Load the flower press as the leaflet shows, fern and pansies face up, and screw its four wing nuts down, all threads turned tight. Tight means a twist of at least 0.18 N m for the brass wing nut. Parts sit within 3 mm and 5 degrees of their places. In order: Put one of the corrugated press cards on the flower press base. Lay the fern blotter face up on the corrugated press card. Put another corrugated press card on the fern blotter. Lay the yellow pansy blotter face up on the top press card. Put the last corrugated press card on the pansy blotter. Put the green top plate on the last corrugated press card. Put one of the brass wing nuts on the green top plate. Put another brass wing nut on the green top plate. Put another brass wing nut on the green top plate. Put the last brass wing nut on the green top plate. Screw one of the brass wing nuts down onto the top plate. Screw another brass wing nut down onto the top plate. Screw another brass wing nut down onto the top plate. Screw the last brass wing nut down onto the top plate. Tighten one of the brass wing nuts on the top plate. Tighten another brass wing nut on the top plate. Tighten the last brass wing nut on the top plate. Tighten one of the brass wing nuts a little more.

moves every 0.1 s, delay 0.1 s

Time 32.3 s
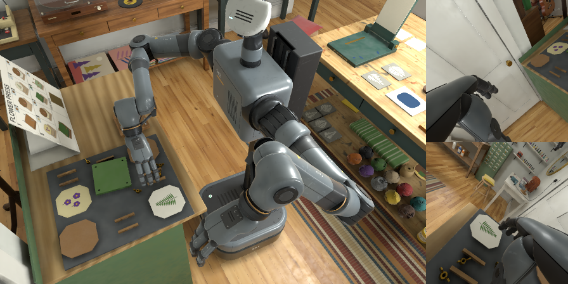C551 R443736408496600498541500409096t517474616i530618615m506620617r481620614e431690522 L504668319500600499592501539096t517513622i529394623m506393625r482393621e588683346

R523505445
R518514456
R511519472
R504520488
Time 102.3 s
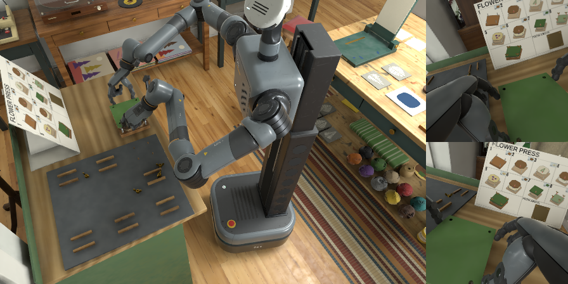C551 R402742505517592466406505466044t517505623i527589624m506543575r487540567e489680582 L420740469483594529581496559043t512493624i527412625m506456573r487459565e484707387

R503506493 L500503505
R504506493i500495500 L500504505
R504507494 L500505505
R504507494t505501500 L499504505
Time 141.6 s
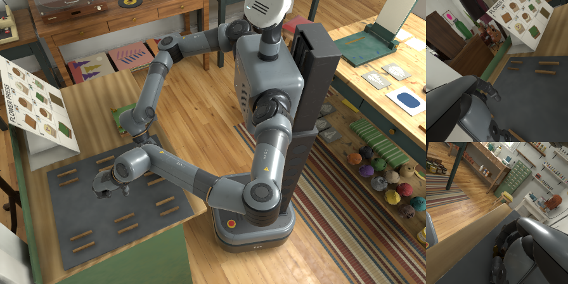C551 R448759427504600494563493423001t517532607i525557609m506544573r487540565e458695527 L420722378500600500599500490037t517490623i527418625m506456575r487459567e529672341

R500500500m500500497r500500497
Ri499492496m500500497
R500500500t502508497m500500497r500500497
hold
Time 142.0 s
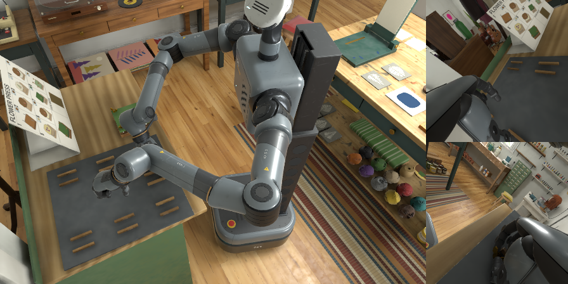C551 R448759427504600494563493423001t516532607i525556609m506544569r487540561e458695527 L420722378500600500599500490037t517490623i527418625m506456575r487459567e529672341

R500499500m500500497r500501497
R500495500
R500490500m500500497r500501498
R500484500
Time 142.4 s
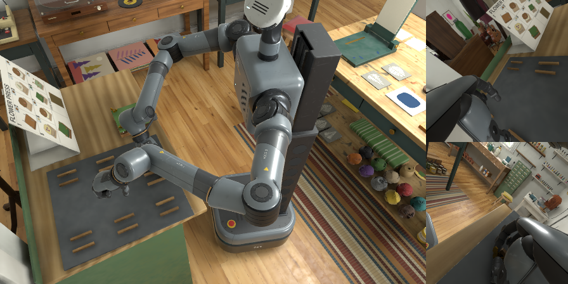C551 R448758427504600494563493423001t516532607i525556609m506544566r487541558e458694527 L420722378500600500599500490037t517490623i527418625m506456575r487459567e529672341

R500477501e497486504
R498466505m500501499r500501499e496480507
R496460511
R488470527500502500500
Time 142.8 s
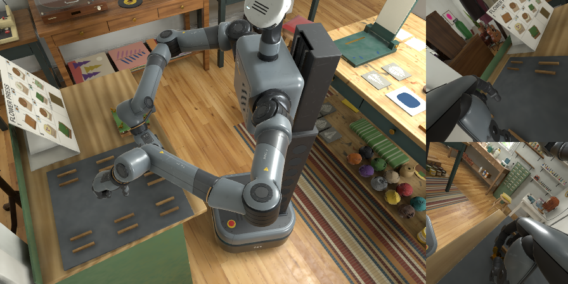C551 R447746429504600494563493423001t516532607i525556609m506544564r487542557e457689529 L420722378500600500599500490037t517490623i527418625m506456575r487459567e529672341

R481485543500505500500
R477495552500506500500e510495540
R476499553500505500500e512493538
R477501552500505499500e514496535
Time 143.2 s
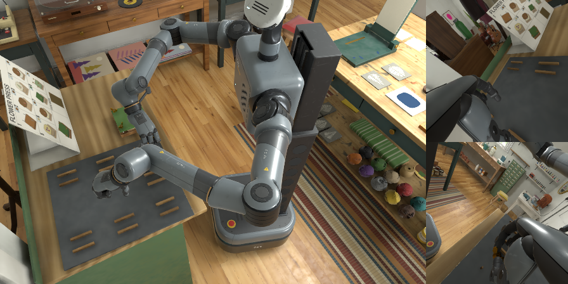C551 R440740444503600494559493419001t516532607i525556609m506545564r486542556e459685544 L420722378500600500599500490037t517490623i527418625m506456575r487459567e529672341

R477501551500506499500e514496531
R477500551501505500500e515494529
R476499552501505500500e515493526
R476500552500505500500
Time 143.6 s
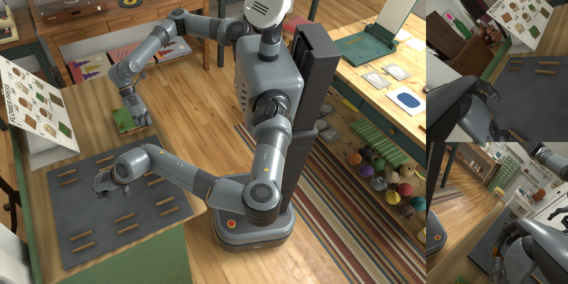C551 R429740469502600493551493415001t516532607i525556609m506545564r486542556e466682558 L420722378500600500599500490037t517490623i527418625m506456575r487459567e529672341

R477501552500505500500
R477500552501506500500
R478500550501506500500
R482501541500504500500e507494509 L500500500
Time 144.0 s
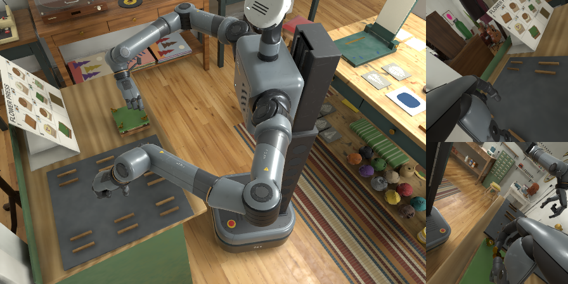C551 R419740491502600493544493410001t516532607i525556609m506545564r486542556e472681567 L420722378500600500599500490037t517490623i527418625m506456575r487459567e529672341

R486503532500503500500e504496505
R491505519
R495507510501501500500
R499506504
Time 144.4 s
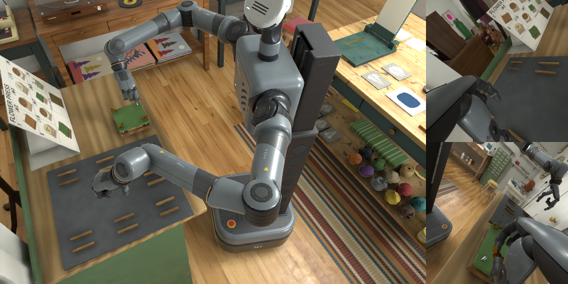C551 R414742503502600493540493409001t516532607i525556609m506545564r486542556e475680570 L420722378500600500599500490037t517490623i527418625m506456575r487459567e529672341

R500502501
hold
hold
R503503499
R506506499
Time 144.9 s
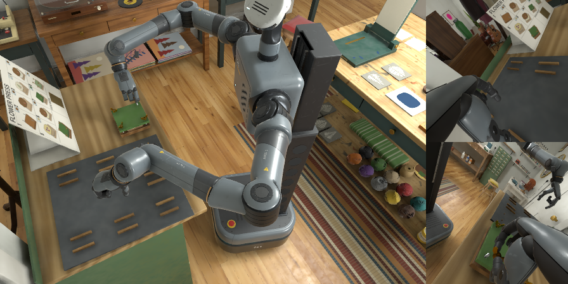C551 R414743504502600494540493409001t516532607i525556609m506545564r486542556e475680570 L420722378500600500599500490037t517490623i527418625m506456575r487459567e529672341

R507507500500500499500
R506506500
R503505499
R501504499
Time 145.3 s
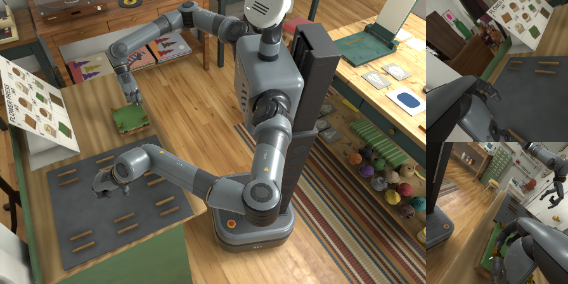C551 R417746504503600494540493409001t516532607i525556609m506545564r486542556e476681571 L420722378500600500599500490037t517490623i527418625m506456575r487459567e529672341

R500503498
R500502498t503508497
R500502499
R500502499
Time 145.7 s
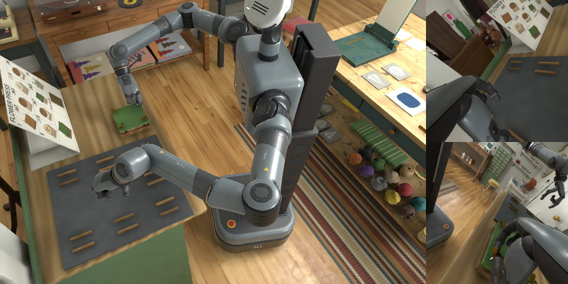C551 R416747503503600494540493409001t516532607i525556609m506545564r486542556e475682571 L420722378500600500599500490037t517490623i527418625m506456575r487459567e529672341

R500503500
R500503500
R500502500
hold
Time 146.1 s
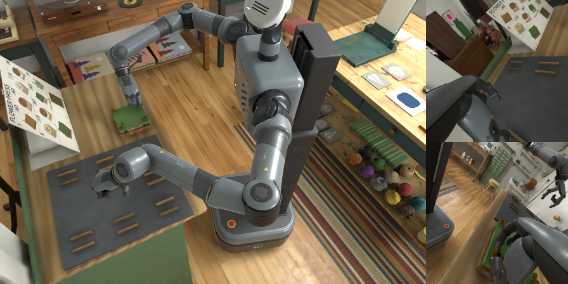C551 R416748503503600493540493409001t517532607i525556609m506545564r486542556e475682571 L420722378500600500599500490037t517490623i527418625m506456575r487459567e528672341

hold
Rt502506497i499494497
Rt501502499i500498499
Rt500499500i500501500
Rt500498500i500502500
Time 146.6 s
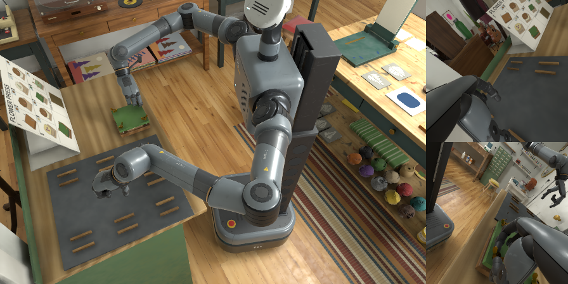C551 R416748503503600493540493409001t517532607i525556609m506545564r486542556e475683571 L420722378500600500599500490037t517490623i527418625m506456575r487459567e529672341

Rt500498500i500502500
Rt500497500i500503500
Rt500495500i501507500m500500502r500499502
Rt500494500i501509499m500499506r500499505
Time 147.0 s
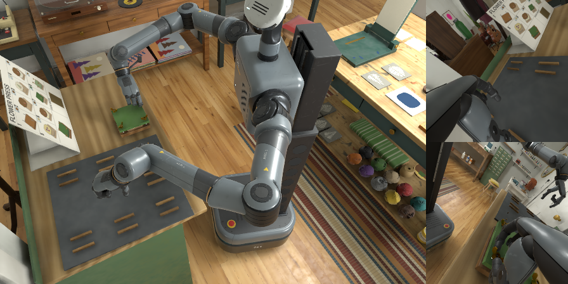C551 R416748503503600493540493409005t517530607i525558609m506545564r486542556e475683571 L420722378500600500599500490037t517490623i527418625m506456575r487459567e529672341

Rt501497500m500500506r500500506
Ri500504500m500500506r500499505
Rm500500506r500499505
Rr500499504
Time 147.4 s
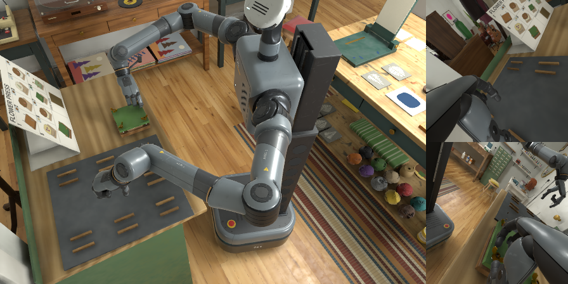C551 R416748503503600494540493409014t517525607i526567609m506544570r487542562e475683571 L420722378500600500599500490037t517490623i527418625m506456575r487459567e529672341

R500499500
R500494500r500500502
R500488500m500500501
R501481500
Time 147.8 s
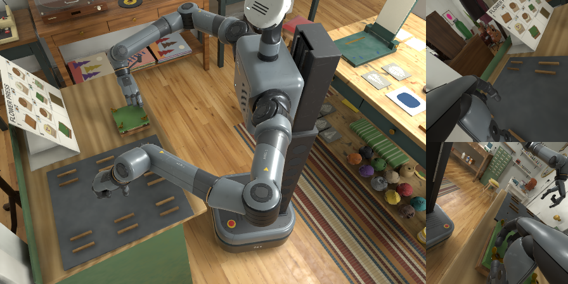C551 R416748503503600494540493409013t518526607i526567609m506544574r487541566e475682571 L420722378500600500599500490037t517490623i527418625m506456575r487459567e529672341

R501476500
R500475500
R500477500
R500486500
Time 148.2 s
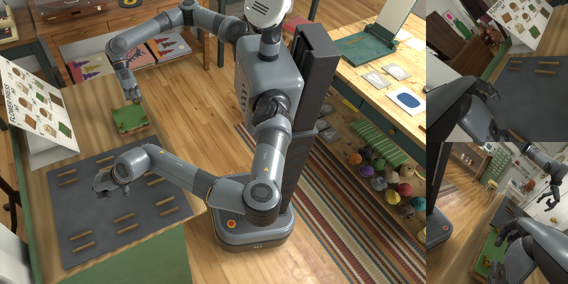C551 R417738503502600493540493409013t518526607i526567609m506544575r487540567e476679572 L420722378500600500599500490037t517490623i527418625m506456575r487459567e529672341

hold
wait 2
Rt500499502i500501502
Rt499494508i500509510
Rt499480515i502523516
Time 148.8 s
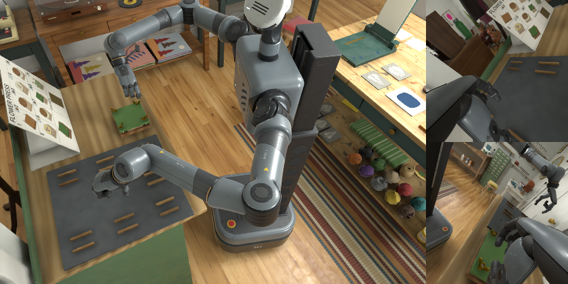C551 R416735503503600494540493409014t517525608i526568610m506544575r487540567e476678572 L420722378500600500599500490037t517490623i527418625m506456575r487459567e528672341

Rt500470514i503531513
Rt500468507i502526505
Ri501514499
Ri500506498
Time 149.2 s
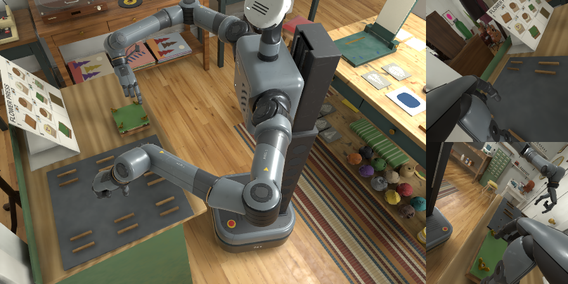C551 R416735503503600494540493409058t517497624i528599626m506544575r487540567e476678572 L420722378500600500599500490037t517490623i527418625m506456575r487459567e529672341

hold
hold
R500500503498505500500t500508502i499495501e505496505 L499502515503499501500t500494500i499505500
R499501505497509499500t500514501i499490500 L498504532506497501500t500488500i499511500
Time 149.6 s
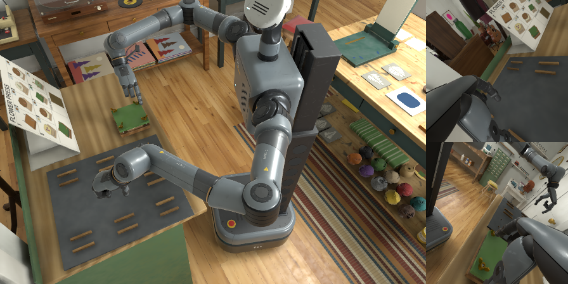C551 R416735503503600494540493409069t517488622i529602625m506544575r487540567e476678572 L420722378500600500599500490037t517490623i527418625m506456575r487459567e529672341

R498503507496513499500t500517501i499490500 L498506545508495501500t500488500i499512500
R498503508495515498500t500512500i499493499 L496507552509494501500t500490500i499512500
R499504510494518498500i499493499 L496508556510494501500t500491500i499512500
R498504510494520499500t500506500i499492499 L497508556511494501500t500492500i499506500
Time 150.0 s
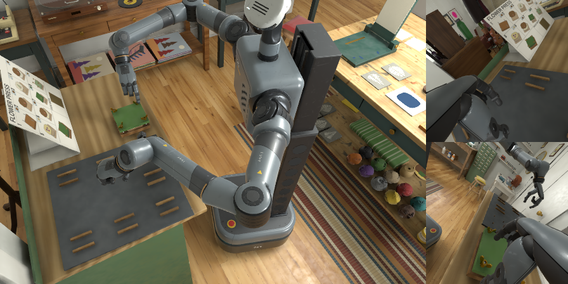C551 R416735505503599488523487404046t517504623i528591625m506544575r487540567e481677576 L419724395498599511600502496019t517479624i526430625m506456575r487459567e523678343

R499504510493521500500t500511500i499492500m500500499r500500499 L497508556511494501500i499504499
R499503509493520500500t500502500i500499500m500500499r500499500 L497508556510494502500t501492498i499511497m500500499r500500499
R499503508494518500500t500504500i499495500r500499500e518490511 L497508556510494502500t501500500i500502500m500500501r500501500e477526517
R499504507496515501500t500498500i500499500m500500501 L497508556511494503500t500499500i500501500m500500501e477527521
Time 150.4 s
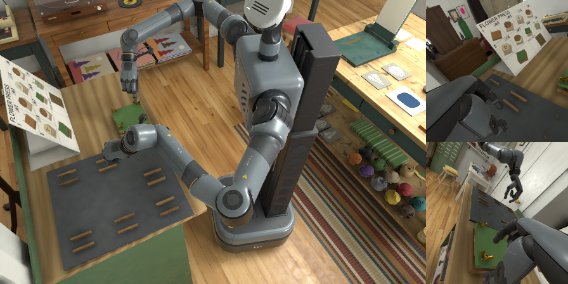C551 R415737509498598478494478403034t517512624i527583625m506544574r487540566e490674583 L417728420495596526600504505007t517471623i525439624m506456575r487459567e513690348

R499505505497510501500i500499500m500500501 L497508555511494503500t501490497i500508497m500500499r500500499e478529524
R500506503498507500500t500498500i500502500r500501500 L497509555510494503500t499500500i500498500m500499500r500499500e478530528
R500506502 L497509556510494503500t500498499i500502499m500500499e480530531
R500507501 L497509556510494504500t500494498i499506498m500500498r500500498e482530534
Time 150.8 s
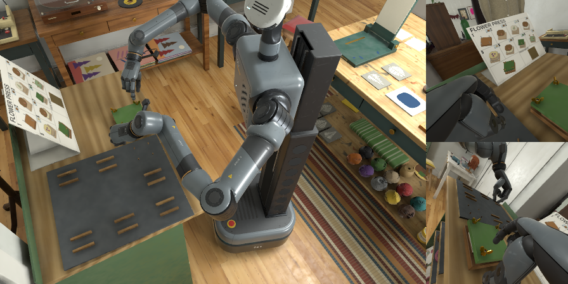C551 R415739511494596474479473406035t517511624i527581625m506544575r487540567e494672585 L416730441489592538599506514000t517465622i524445623m506456575r487460566e503702358

L497508555510494504500t502486496i499514495m500500497r500500497e484529537
L498509552509495503500t501488497i499511496m500500497e487526537
L499514536507496502500t500507503i501490503m500500502r500500502e494520527
L500520519504498502500t500508503
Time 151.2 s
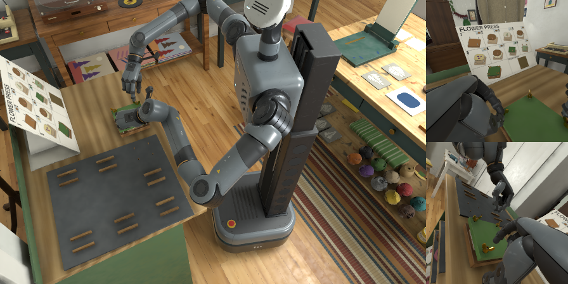C551 R415741511494596474477473407037t517510624i527583625m506544575r487541567e494672585 L414734468481584551597508524000t517460621i524450621m506456572r487459564e495714374

L500521507502499501500
L500518501
L501516500
L502515500
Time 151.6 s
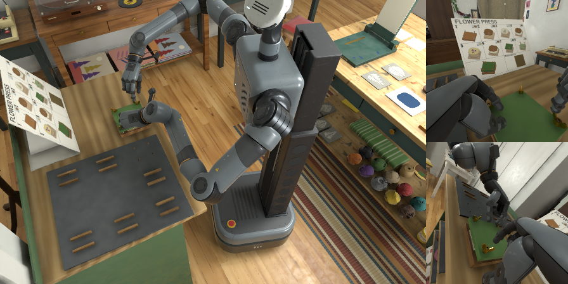C551 R415741511494596474477473407037t517510624i527583625m506544575r487541567e494672585 L413743474478582554596508527003t517467624i525440624m506456575r487459566e496719379

L503513500
L503516500t498502500
L501515500t496505501
L499514501t494508502
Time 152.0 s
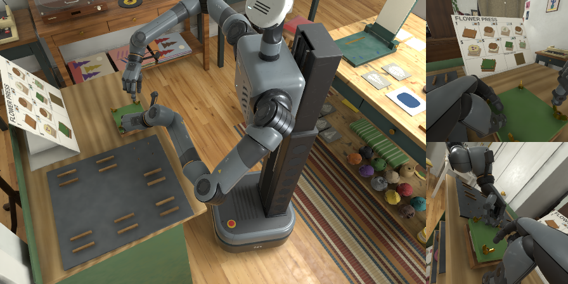C551 R415740511493596474477473406037t517510624i527583625m506544575r487541567e494672585 L415745474478581555596509527000t521462622i525439624m506456575r487459566e498721379

R498502501499500500500 Lt493510503
R498502501 Lt492512503
Lt491513503
Lt491514503
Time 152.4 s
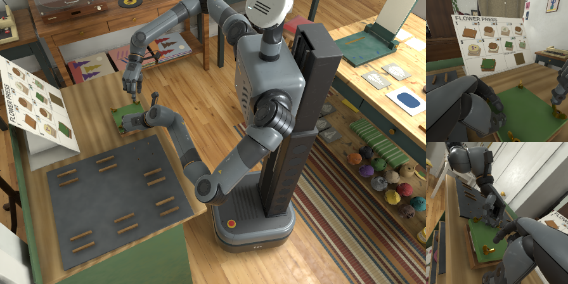C551 R415740511493596473477472407037t517510624i527583625m506544575r487541567e494672585 L415745474477581555596509527000t521461622i525439624m506456575r487459566e499721379

Lt490516503
R497502501 Lt490517503
R496503501 Lt489518503
R496502501 Lt489519503
Lt488519503
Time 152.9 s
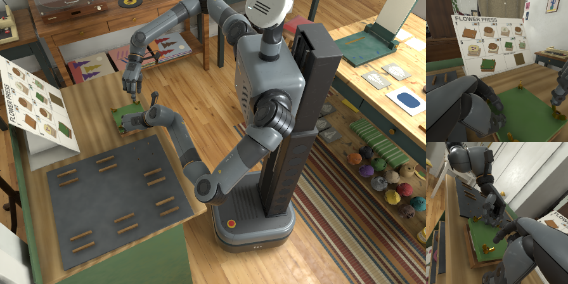C551 R415741511493596473477472407037t517510624i527583625m506544575r487541567e494673585 L415745474477580555596509527000t520463622i525439624m506456575r487459566e498721379

Lt488520503
Lt488521502
R498503500 L500516500t488522502
R497507497 L500517499t487522502
R497511494 L499517499t487523502
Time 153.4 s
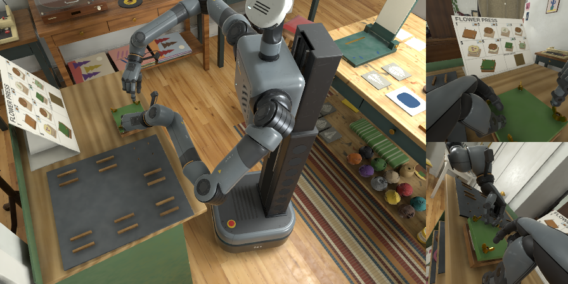C551 R415741511493596473477472407037t517510624i527583625m506544575r487541567e494673585 L415745474477580555596509527000t518464623i525439624m506456575r487459566e498721379

R497515496 Lt487523501
R496517500 Lt486523501
R493512505 Lt486523501
R490504509 Lt486524501
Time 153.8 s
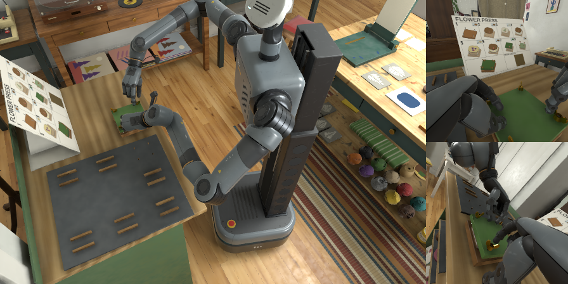C551 R414747510493596473477472407037t517510624i527583625m506544575r487541567e492676584 L414745474477580555596509527002t518466623i525439624m506456575r487459566e498721379

R493501513 L501518499
R498501515 Lt486524500
R504501515i500497500 Lt485524500
R509501512 Lt485525500
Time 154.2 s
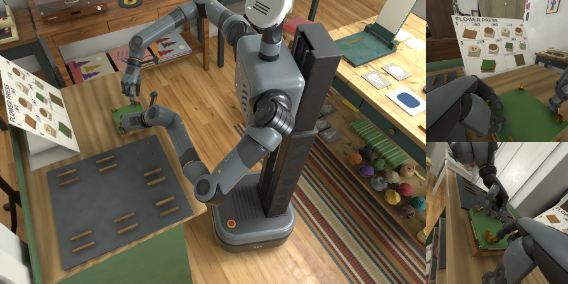C551 R412747514493596473477472407038t517510624i527585625m506544575r487541567e492677584 L414745474477580555596509527003t518467623i525439624m506456575r487459566e498721379

R513501507i499496500
R514502501
R513501494i500496500 Lt484524501
R511501489
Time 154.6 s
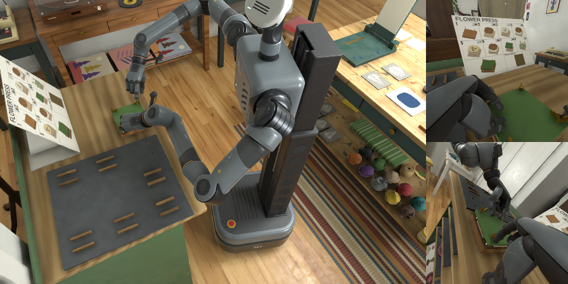C551 R417747517493596473477472407037t517510623i527582625m506544575r487541567e497674587 L414745474477580555596509527003t518467623i525439624m506456575r487459566e498721379

R505501485
R499502484i500501500
R493502485i500503500
R488502488i500504500e488504494 Lt485525500
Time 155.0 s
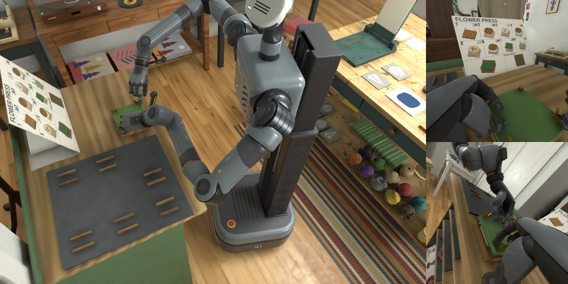C551 R420747512493596473477472407035t517510623i526578625m506544575r487541567e497674587 L414744474477580555596509527003t517467623i525439624m506456575r487459566e498721379

R484501493i500505500
R482501498
R483501505i500504500
R485501510i500502500
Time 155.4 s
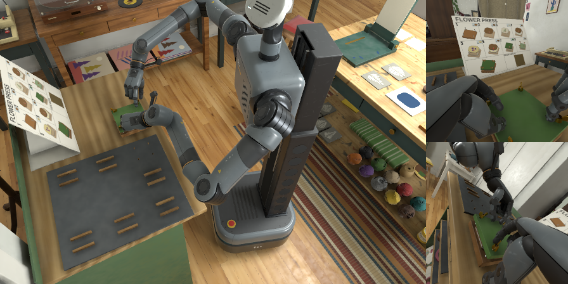C551 R415748509493596473477472407037t517510624i527582625m506544575r487541567e492676584 L414744474477580555596509527003t517467623i525439624m506456575r487459566e498721379

R491501514
R497501516
R503501516i500497500
R508502513 Lt485524500
